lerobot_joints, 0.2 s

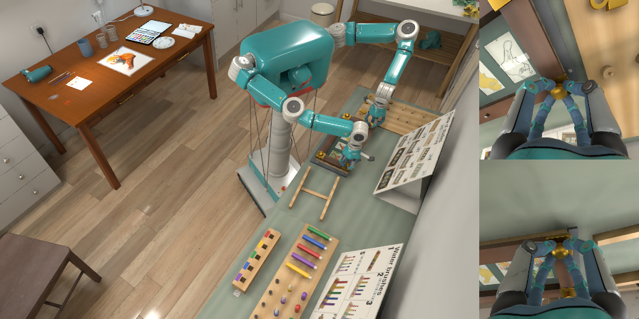R joints 79 -2 -55 31 62 -87 161, 551 11 53, 0 -1 -100, -44 -90 1, 18, tips 0 -15 123, 17 0 123, 0 16 123, -15 0 123. L joints 91 67 -112 114 -91 55 -160, 402 296 52, 0 0 -100, -74 67 0, 19, tips 0 16 123, 16 0 123, 0 -16 123, -16 0 123. Torso joints 463. Base. Camera 1181 -839 1246, -58 27 -77, 47 88 -4
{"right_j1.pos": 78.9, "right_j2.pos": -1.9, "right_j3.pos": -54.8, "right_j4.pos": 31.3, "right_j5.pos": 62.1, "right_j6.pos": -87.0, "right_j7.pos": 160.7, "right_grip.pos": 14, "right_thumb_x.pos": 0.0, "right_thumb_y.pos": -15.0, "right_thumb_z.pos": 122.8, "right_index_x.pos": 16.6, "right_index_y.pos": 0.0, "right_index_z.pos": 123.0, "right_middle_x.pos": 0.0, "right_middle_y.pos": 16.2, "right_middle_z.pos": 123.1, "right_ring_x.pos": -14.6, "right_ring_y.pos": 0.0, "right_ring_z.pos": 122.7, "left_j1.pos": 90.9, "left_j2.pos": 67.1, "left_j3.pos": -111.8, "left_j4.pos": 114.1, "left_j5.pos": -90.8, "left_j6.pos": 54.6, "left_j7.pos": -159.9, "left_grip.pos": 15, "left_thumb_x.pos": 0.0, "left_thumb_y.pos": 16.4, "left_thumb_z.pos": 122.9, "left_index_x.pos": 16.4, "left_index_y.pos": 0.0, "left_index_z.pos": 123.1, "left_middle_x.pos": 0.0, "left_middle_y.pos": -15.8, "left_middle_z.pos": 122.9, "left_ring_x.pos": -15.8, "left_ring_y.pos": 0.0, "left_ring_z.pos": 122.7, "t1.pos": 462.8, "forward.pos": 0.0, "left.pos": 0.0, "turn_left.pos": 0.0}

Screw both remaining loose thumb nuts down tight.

{"right_j1.pos": 79.0, "right_j2.pos": -2.3, "right_j3.pos": -54.2, "right_j4.pos": 30.5, "right_j5.pos": 61.6, "right_j6.pos": -87.1, "right_j7.pos": 165.8, "right_grip.pos": 2, "right_thumb_x.pos": 0.0, "right_thumb_y.pos": -3.7, "right_thumb_z.pos": 116.4, "right_index_x.pos": 0.2, "right_index_y.pos": -1.0, "right_index_z.pos": 114.8, "right_middle_x.pos": 1.0, "right_middle_y.pos": 0.0, "right_middle_z.pos": 115.1, "right_ring_x.pos": 1.2, "right_ring_y.pos": 0.0, "right_ring_z.pos": 114.0, "left_j1.pos": 90.7, "left_j2.pos": 66.9, "left_j3.pos": -111.6, "left_j4.pos": 114.0, "left_j5.pos": -90.8, "left_j6.pos": 54.8, "left_j7.pos": -165.8, "left_grip.pos": 3, "left_thumb_x.pos": 0.0, "left_thumb_y.pos": 5.4, "left_thumb_z.pos": 117.7, "left_index_x.pos": -0.1, "left_index_y.pos": 0.0, "left_index_z.pos": 115.0, "left_middle_x.pos": 0.0, "left_middle_y.pos": 0.8, "left_middle_z.pos": 114.1, "left_ring_x.pos": 0.1, "left_ring_y.pos": 0.0, "left_ring_z.pos": 114.6, "t1.pos": 462.8, "forward.pos": -0.1, "left.pos": 0.0, "turn_left.pos": 0.0}
